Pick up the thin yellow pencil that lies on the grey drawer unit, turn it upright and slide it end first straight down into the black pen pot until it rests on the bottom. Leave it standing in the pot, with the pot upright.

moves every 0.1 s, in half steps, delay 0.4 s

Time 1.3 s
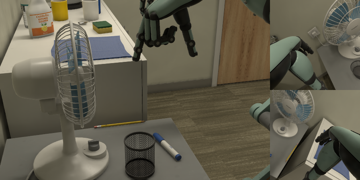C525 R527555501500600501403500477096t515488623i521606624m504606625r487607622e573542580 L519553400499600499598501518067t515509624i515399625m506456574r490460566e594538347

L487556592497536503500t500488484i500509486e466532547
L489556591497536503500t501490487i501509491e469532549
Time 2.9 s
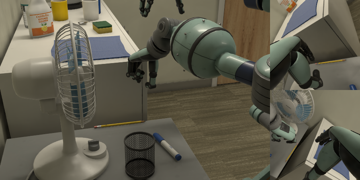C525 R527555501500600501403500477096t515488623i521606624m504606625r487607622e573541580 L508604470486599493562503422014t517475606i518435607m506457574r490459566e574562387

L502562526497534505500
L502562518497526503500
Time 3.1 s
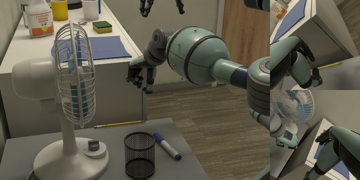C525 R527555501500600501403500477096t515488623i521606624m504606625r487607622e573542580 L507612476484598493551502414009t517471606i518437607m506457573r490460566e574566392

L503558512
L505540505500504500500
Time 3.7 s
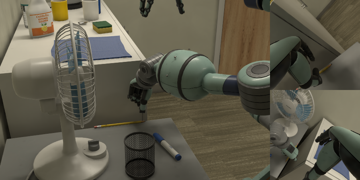C525 R527555501500600501403500477096t515488623i521606624m504606625r487607622e573541580 L505633485480598496521500402010t517471607i518435608m506457575r490460566e575574406

hold
hold
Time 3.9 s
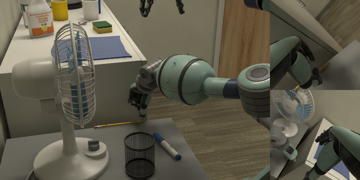C525 R527555501500600501403500477096t515488623i521606624m504606625r487607622e573541580 L505636485480598496520500402010t517471607i518435608m506457574r490460566e576575407

L506494499
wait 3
L503504497500502500500
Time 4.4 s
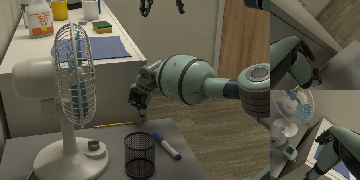C525 R527555501500600501403500477096t515488623i521606624m504606625r487607622e573541580 L506636485480598496520500402010t517471607i518435608m506457574r490460566e576575407

L501514498500506502500
L498522499500512502500
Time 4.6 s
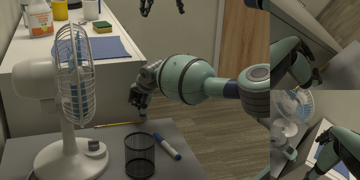C525 R527555501500600501403500477096t515488623i521606624m504606625r487607622e573541580 L506635485480598496520500402010t517471607i518435608m506457575r490460566e576575407

L493526498500514500500
L495524495500514500500
L499522496500510500500
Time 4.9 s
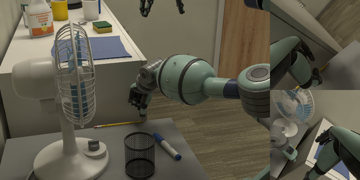C525 R527555501500600501403500477096t515488623i521606624m504606625r487607622e573541580 L505636485480598496520500402010t517471607i518435608m506457575r490460566e576575407

L503516495500506500500
L509512496
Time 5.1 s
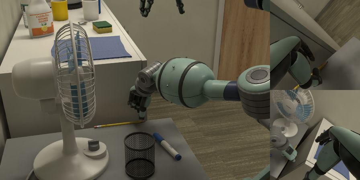C525 R527555501500600501403500477096t515488623i521606624m504606625r487607622e573541580 L505638485479598497516500401010t517471607i518435608m506457574r490460566e576577409

L509504496
L507502494
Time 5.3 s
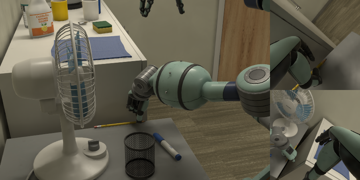C525 R527555501500600501403500477096t515488623i521606624m504606625r487607622e573541580 L503642484480598498510500400010t517471607i518435608m506457574r490460566e577578414

L507502494
L509502494
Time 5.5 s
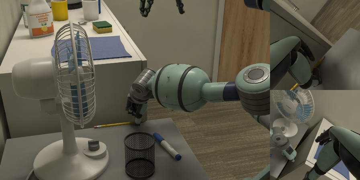C525 R527555501500600501403500477096t515488623i521606624m504606625r487607622e573541580 L503644484480598499508500400010t517471607i518435608m506457574r490460566e578579416

L511500493
L510500491
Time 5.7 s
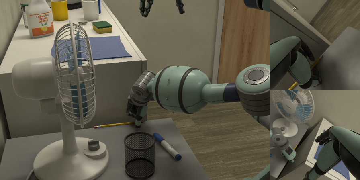C525 R527555501500600501403500477096t515488623i521606624m504606625r487607622e573541580 L503645484480598499508500400010t517471607i518435608m506457574r490460566e578579416

hold
hold
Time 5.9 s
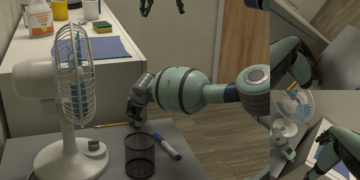C525 R527555501500600501403500477096t515488623i521606624m504606625r487607622e573541580 L503646484480598499508500400010t517471607i518435608m506457574r490460566e578580416

Li499500500
hold
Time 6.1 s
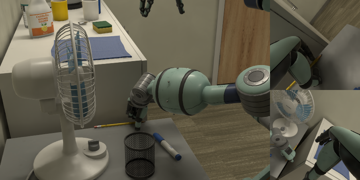C525 R527555501500600501403500477096t515488623i521606624m504606625r487607622e573541580 L503646483480598499508500400010t517471607i518435608m506457574r490460566e578580415

Lt500498500i500502500
Lt500495500i500505500
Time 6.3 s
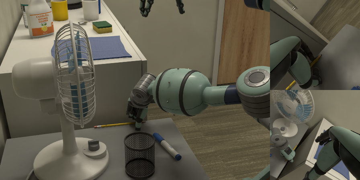C525 R527555501500600501403500477096t515488623i521606624m504606625r487607622e573541580 L503647483480598499508501400010t517471607i518435608m506457574r490460566e578580415

hold
Li500505501
Li500504501
Lt500499500i500504501
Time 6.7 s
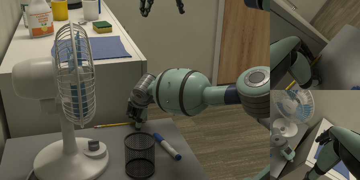C525 R527555501500600501403500477096t515488623i521606624m504606625r487607622e573541580 L503647483480598499508501400009t517470607i518435607m506457574r490460566e578580415

Lt500498500i500505500
Lt500497500i500505500
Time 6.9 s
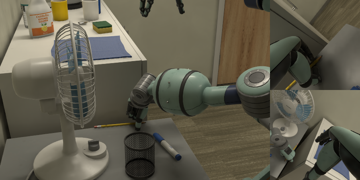C525 R527555501500600501403500477096t515488623i521606624m504606625r487607622e573541580 L503647483480598499508500400005t517467607i518438607m506457574r490460566e578580415

Lt500497500i500505500
Lt500497500i500504500
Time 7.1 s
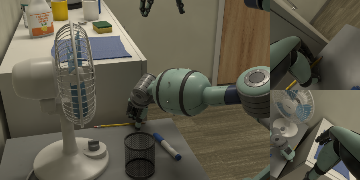C525 R527555501500600501403500477096t515488623i521606624m504606625r487607622e573541580 L503647483480598499508501400003t517466607i518440608m506457574r490460566e578580415

Lt500501499i500501500
Lt500499498i500502498m500500498r500499498
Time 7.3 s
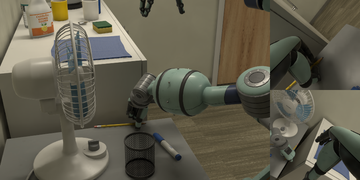C525 R527555501500600501403500477096t515488623i521606624m504606625r487607622e573541580 L503647483480598499508501400001t517465607i518443608m506457574r490460566e578580415

Lm500500497r500500497
Lt501497499i501503499m500500497r500500497
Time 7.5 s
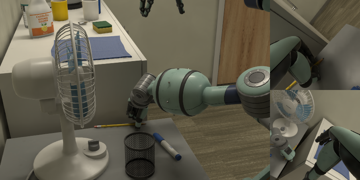C525 R527555501500600501403500477096t515488623i521606624m504606625r487607622e573541580 L503647483480598499508501400000t517464607i519445608m506457574r490460566e578580415

Lm500500497r500500497
Lm500500497r500500497
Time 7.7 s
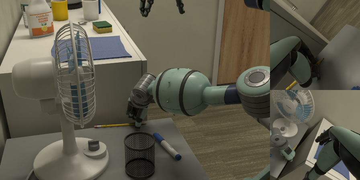C525 R527555501500600501403500477096t515488623i521606624m504606625r487607622e573541580 L503647483480598499508501400000t517463607i519446608m506457574r490460566e578580415

Li500503499m500500497r500500497
Lm500500497r500499497
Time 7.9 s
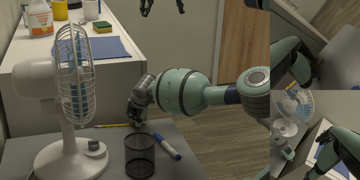C525 R527555501500600501403500477096t515488623i521606624m504606625r487607622e573541580 L503647483480598499508500400000t517464606i519446607m506457573r490460565e578580415

L507488496m500500497
L507474496
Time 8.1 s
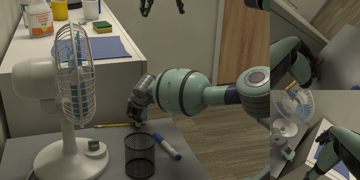C525 R527555501500600501403500477096t515488623i521606624m504606625r487607622e573541580 L503647483480598499508500400000t518464606i519446607m506457571r490460563e578580415

L509454496500498500500m500499498r500499499e489474488
L511442493503496497500t500498499i500502499m500499500r500499500e487466479
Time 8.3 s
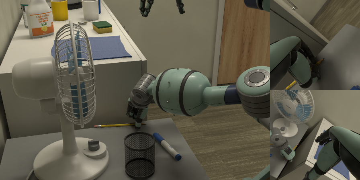C525 R527555501500600501403500477096t515488623i521606624m504606625r487607622e573541580 L503647483480598499508500400000t518464606i519446607m506457569r490460561e578580415

L511430487512490489500m500500501r500500501e487470472
L515426484518484481500m500500502e494484468
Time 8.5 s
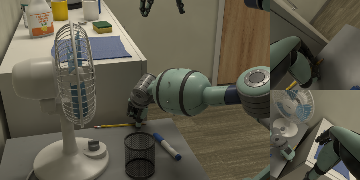C525 R527555501500600501403500477096t515488623i521606624m504606625r487607622e573541580 L503646483480598499508500400000t518464606i519446607m506457567r490459559e578580415

L514428480521480476500e499496471
L516434480523480476500
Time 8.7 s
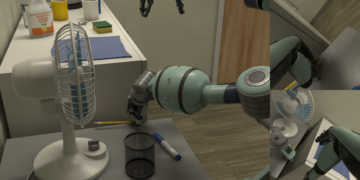C525 R527555501500600501403500477096t515488623i521606624m504606625r487607622e573541580 L503643483480598499508500400000t518464606i519446608m506456566r490459559e577578412

L515438478525480475500
L517440475524480473500
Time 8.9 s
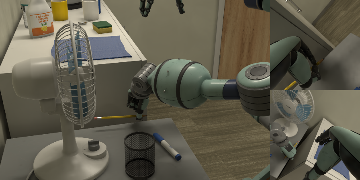C525 R527555501500600501403500477096t515488623i521606624m504606625r487607622e573541580 L504636482483599502511504401000t518464606i519446608m507456566r490458559e575574407

L516444471524480473500
L515446470525480475500
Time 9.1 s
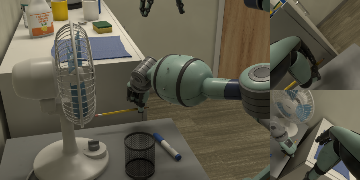C525 R527555501500600501403500477096t515488623i521606624m504606625r487607622e573541580 L506626480493599510521512403000t518464606i519446608m507456567r490459560e575573399

L517448469525478475500
L517448467522478474500
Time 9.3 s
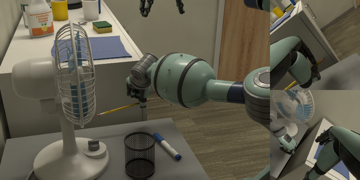C525 R527555501500600501403500477096t515488623i521606624m504606625r487607622e573541580 L507622478499599517527517405000t518464606i519446608m507456567r490459560e576573396

L516450465522480474500
L516452463525480475500e514508464
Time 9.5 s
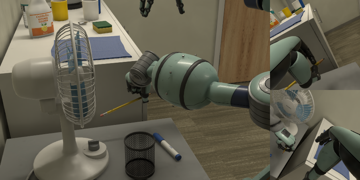C525 R527555501500600501403500477096t515488623i521606624m504606625r487607622e573541580 L508616476507596526536522409000t518464606i519446608m507456567r490459560e576574391

L515456461525480475500
L515456459522480474500
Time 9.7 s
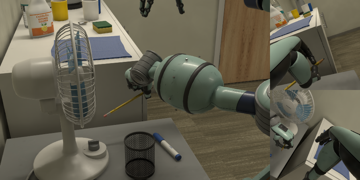C525 R527555501500600501403500477096t515488623i521606624m504606625r487607622e573541580 L510610473513593535545526415000t518464606i519446608m507456567r490459560e578575385

L514458457522480474500
L514460455525480475500
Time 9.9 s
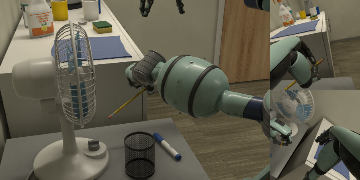C525 R527555501500600501403500477096t515488623i521606624m504606625r487607622e573541580 L512605469518588544554528421000t518464606i519446608m507456567r490459560e580575380

L511462452525480475500
L509466451524480473500
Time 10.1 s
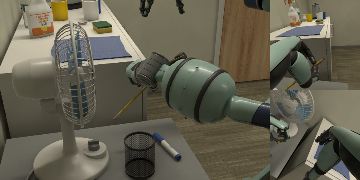C525 R527555501500600501403500477096t515488623i521606624m504606625r487607622e573541580 L513600466522582553562530428000t518464606i519446608m507456567r490459560e582576374

L504466450524480473500
L504472448523480476500
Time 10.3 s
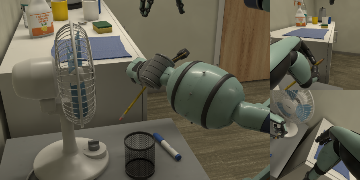C525 R527555501500600501403500477096t515488623i521606624m504606625r487607622e573541580 L514595462525575561570529435000t518464606i519446608m507456567r490459560e585577369

L499474445523480476500e523510476
L497478443525480475500e521510478
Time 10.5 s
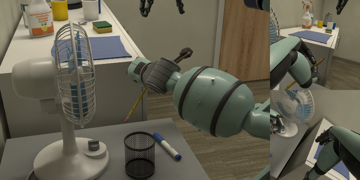C525 R527555501500600501403500477096t515488623i521606624m504606625r487607622e573541580 L515591457527566570577529444000t518464606i519446608m507456567r490459560e588579364

L491482445525480475500
L487486446522480474500
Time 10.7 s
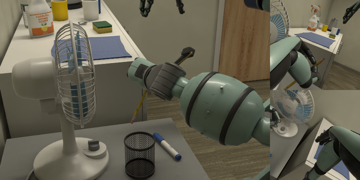C525 R527555501500600501403500477096t515488623i521606624m504606625r487607622e573541580 L516588452527557578584525452000t518464606i519446608m507456567r490459560e592580359

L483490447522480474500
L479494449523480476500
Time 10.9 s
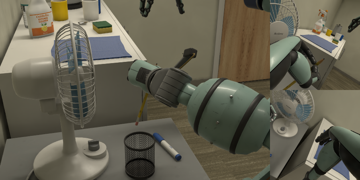C525 R527555501500600501403500477096t515488623i521606624m504606625r487607622e573541580 L515584445525545585591520463000t518464606i519446608m507456567r490459560e597581353

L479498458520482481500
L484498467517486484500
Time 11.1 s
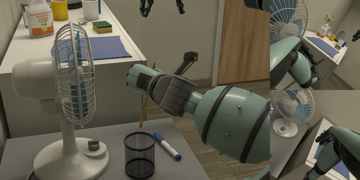C525 R527555501500600501403500477096t515488623i521606624m504606625r487607622e573542579 L514582440523538590594517469000t518464606i519446608m507456567r490459560e598582352

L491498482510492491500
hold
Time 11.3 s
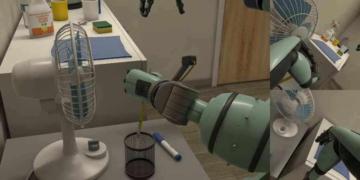C525 R527555501500600501403500477096t515488623i521606624m504606625r487607622e573542579 L512581435519528594597509477000t518464606i519446608m507456567r490459560e601582350

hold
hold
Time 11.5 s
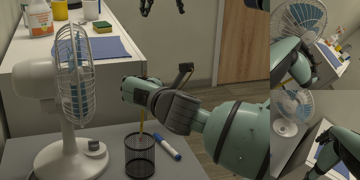C525 R527555501500600501403500477096t515488623i521606624m504606625r487607622e573542579 L509581429514518597599502485000t518463606i519446608m507456567r490459560e603584349

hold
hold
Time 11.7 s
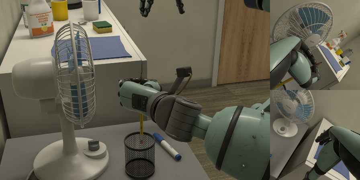C525 R527555501500600501403500477096t515488623i521606624m504606625r487607622e573542579 L508581427512515598599500488000t518464606i519446608m507456567r490459560e603585348

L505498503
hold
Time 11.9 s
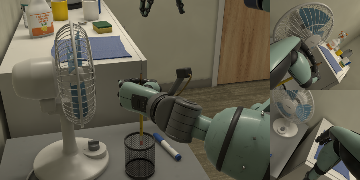C525 R527555501500600501403500477096t515488623i521606624m504606625r487607622e573542579 L508580427512514598599500488000t518464606i519446608m507456567r490459560e604585349

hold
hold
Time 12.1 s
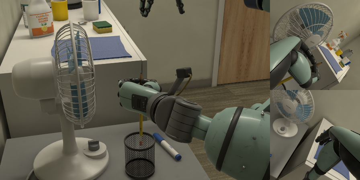C525 R527555501500600501403500477096t515488623i521606624m504606625r487607622e573542579 L508580427512515598599500488000t518463606i519446608m507456567r490459560e604585349

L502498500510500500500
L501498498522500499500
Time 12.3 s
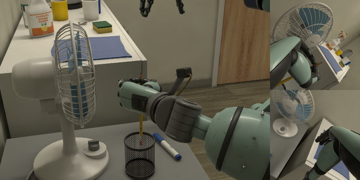C525 R527555501500600501403500477096t515488623i521606624m504606625r487607622e573542579 L508580428512515598599500488000t518463606i519446608m507456567r490459560e604585349

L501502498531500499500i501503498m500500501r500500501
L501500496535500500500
